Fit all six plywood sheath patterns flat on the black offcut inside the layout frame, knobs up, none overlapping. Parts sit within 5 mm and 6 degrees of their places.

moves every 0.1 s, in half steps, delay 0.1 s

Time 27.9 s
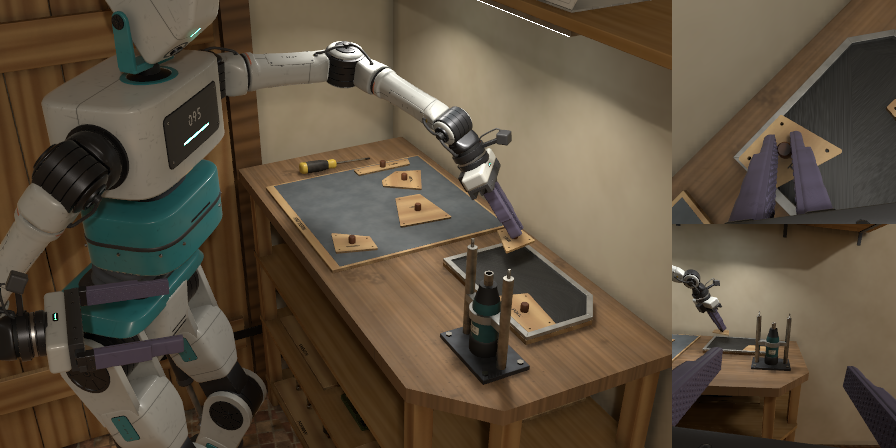C529 R436671492595507532531506405128e341696532 L590717618552584484471500404015e501642677

L504522501
L502516501
hold
hold
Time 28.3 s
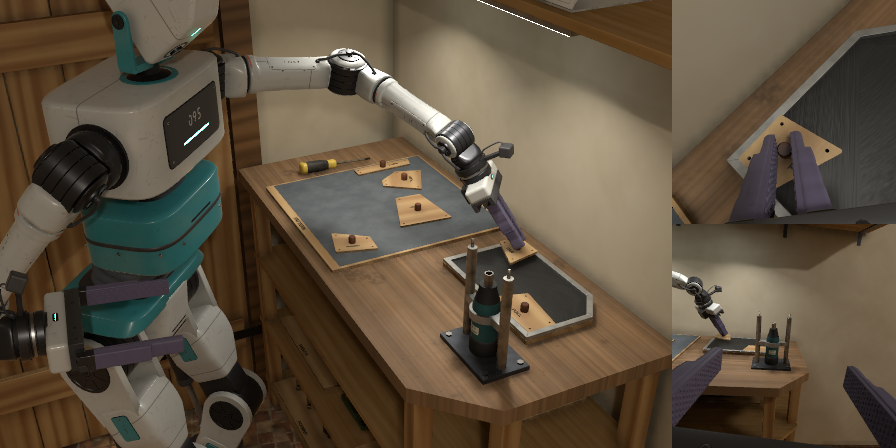C529 R436671492595507532531506405128e341696532 L590722618553584485472501404015e501644675

hold
L500504500500502500500
L500506500
L500508500500502500500
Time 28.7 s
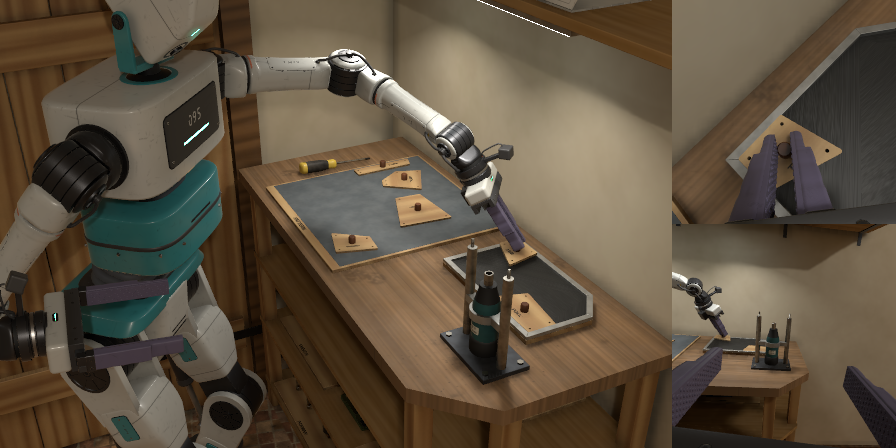C529 R436671492595507532531506405128e341696532 L590722618553584485471501404015e501645676

L500508500
L500508500
L502506501
L502506501
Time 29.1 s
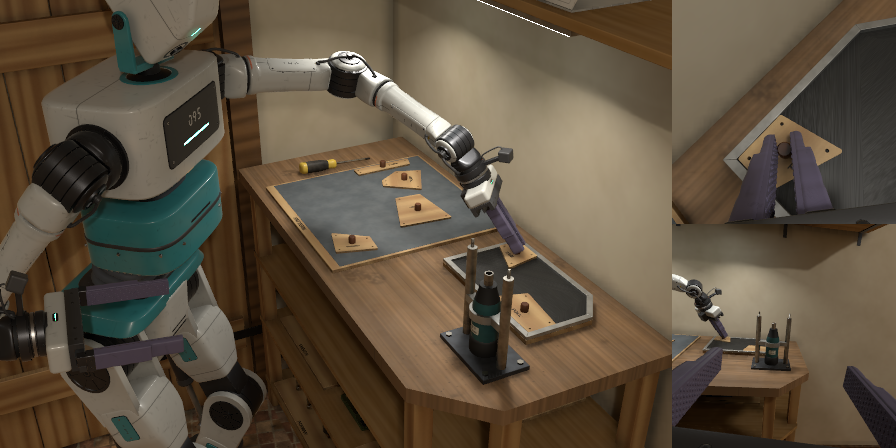C529 R436671492595507532531506405128e341696532 L591724618552584484470501404015e501645675

L502504501
L502502501
L500502500
L500502500
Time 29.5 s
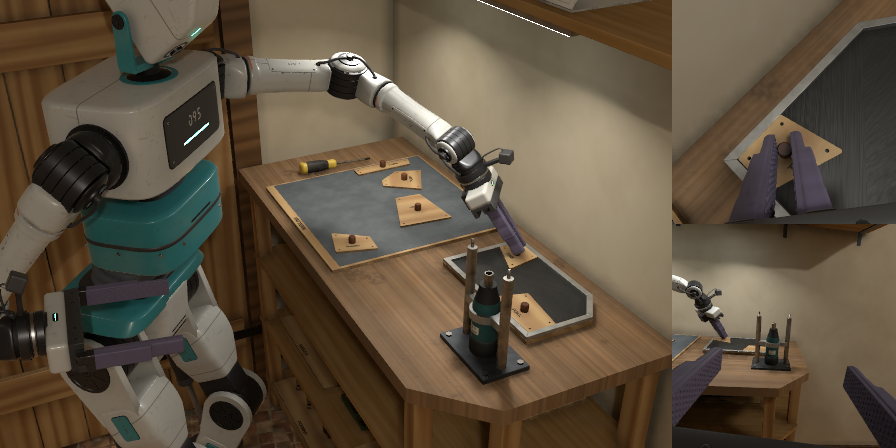C529 R436671492595507532531506405128e341696532 L591725618552584484471501404015e501646675

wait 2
L499500502500500500525
hold
L500500500
hold
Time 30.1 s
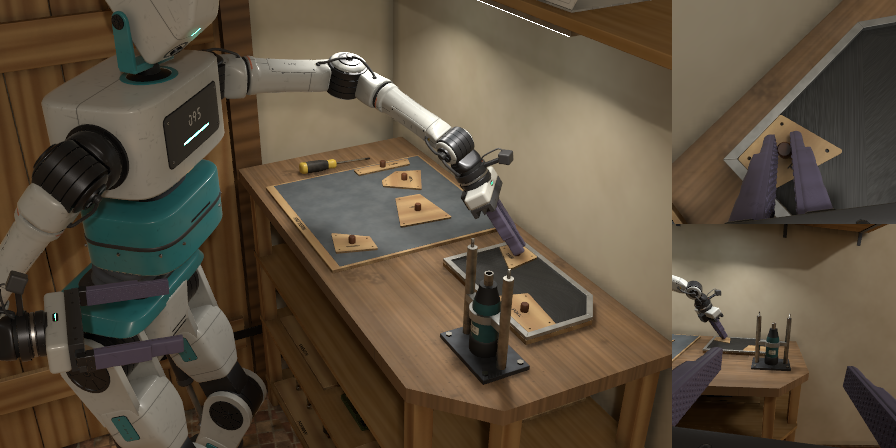C529 R436671492595507532531506405128e341696532 L591725618553584484470501404017e501646675

hold
hold
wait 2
L497490501
L493476503
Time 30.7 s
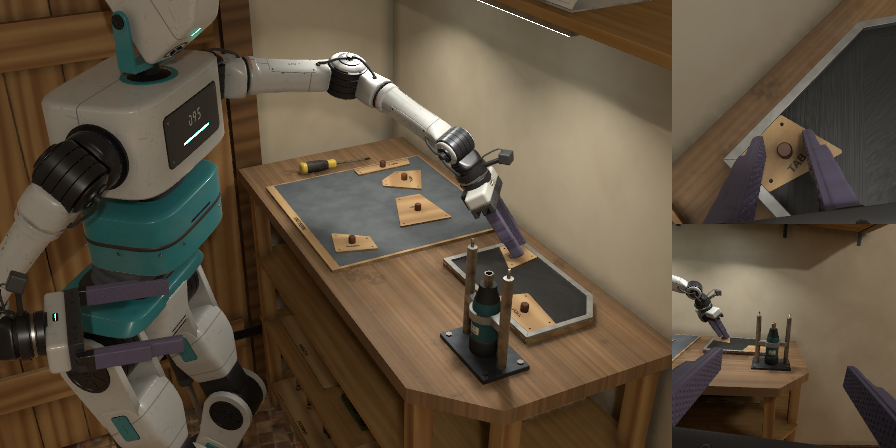C529 R436671492595507532531506405128e341696532 L591725618552584484470501404040e501645676

L489458512500494500500
L479448524500486500500
L465450549500474500500
L451460573500466500500
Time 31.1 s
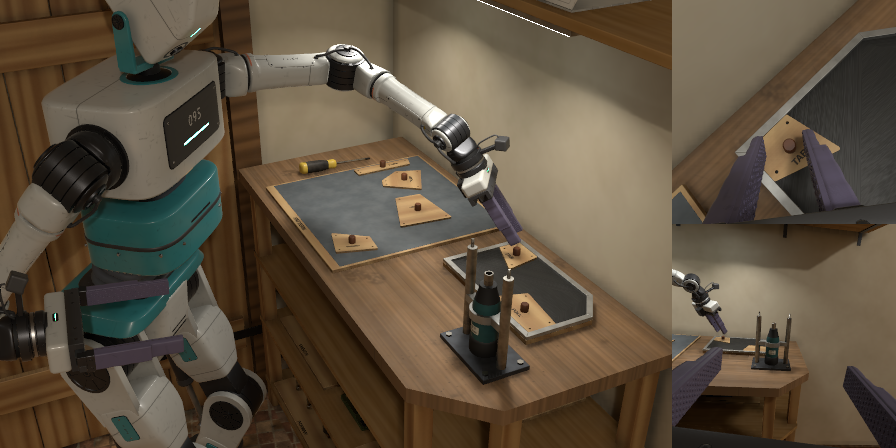C529 R436671492595507532531506405128e341696532 L587715622554583488478501402040e498640683

L445472586500464500500e467474564
L443482592500462500500
L443492596500462500500
L442500598500462500500
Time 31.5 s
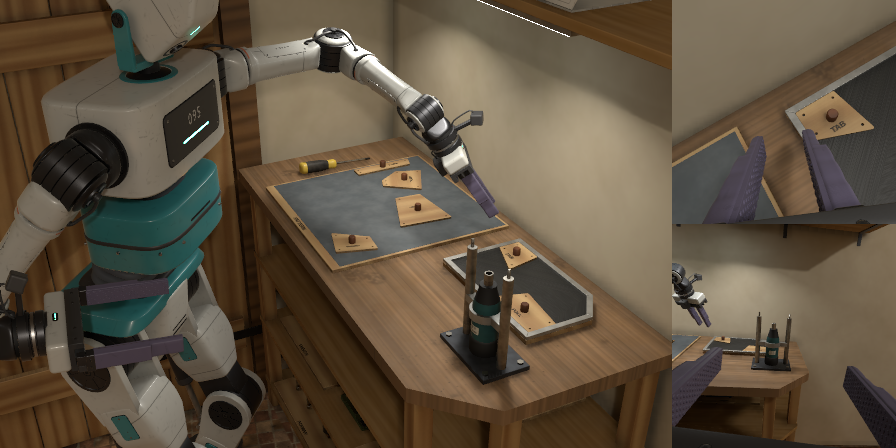C529 R436671492595507532531506405128e342695533 L575709641556583503506500400040e490636698

L442502598502462501500
L440504597502462501500
L440504597502462501500
L440504597502462501500
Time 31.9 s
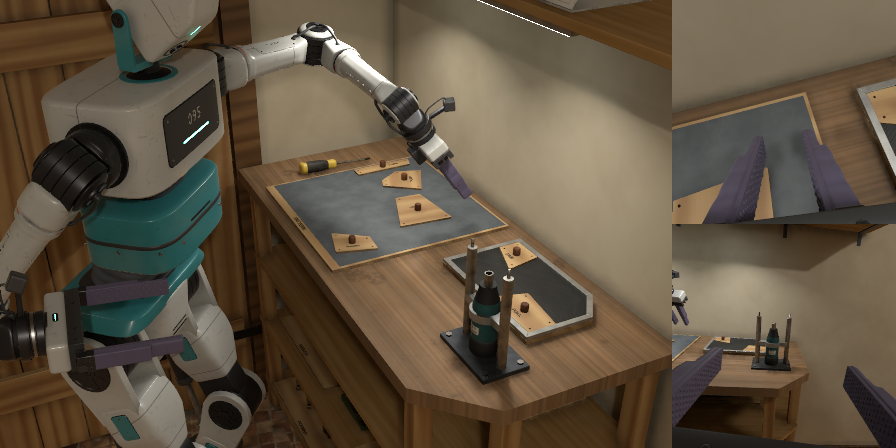C529 R436671492595507532531506405128e341695533 L562709663553582519534500406040e480637709

L440504597502462501500
L441504595502462501500
L441504595500462500500
L439502594500462500500
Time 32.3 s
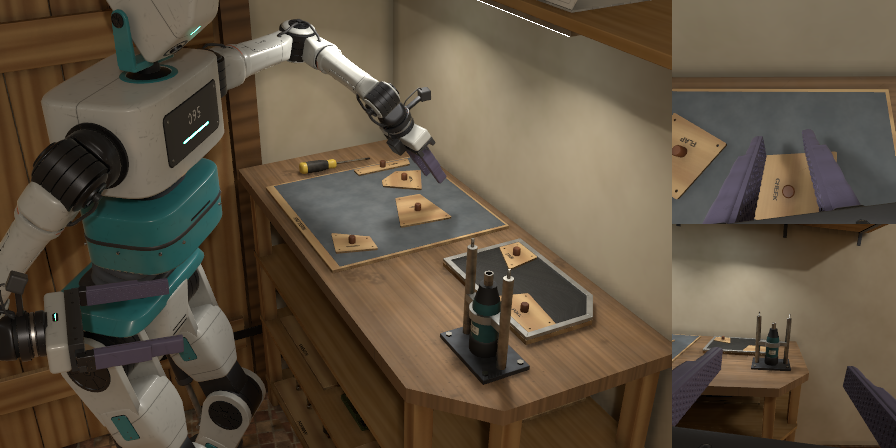C529 R436671492595507532531506405128e341695533 L549709684546582534559500420040e468637718

L438502596502462501500
L439504594502462501500
L439506594502462501500
L442506591503462499500
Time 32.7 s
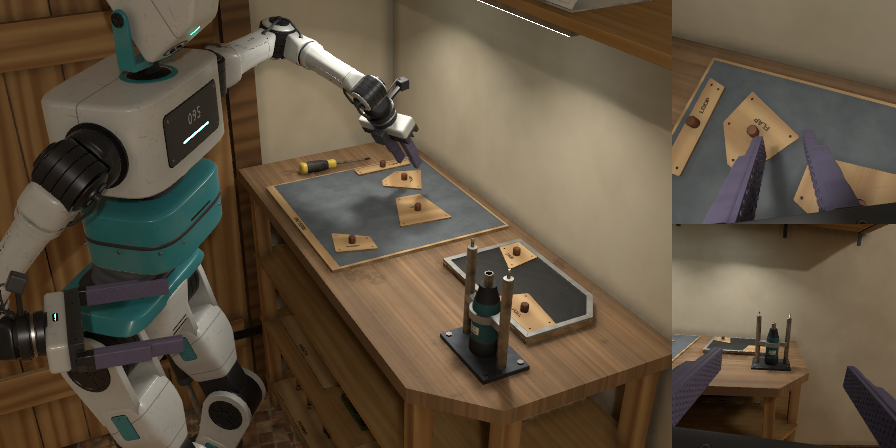C529 R436671492595507532531506405128e341695533 L536710705534582546580500440040e456637724

L448508585503466499500
L454512575502470501500
L466514562500474500500
L477514549500480500500
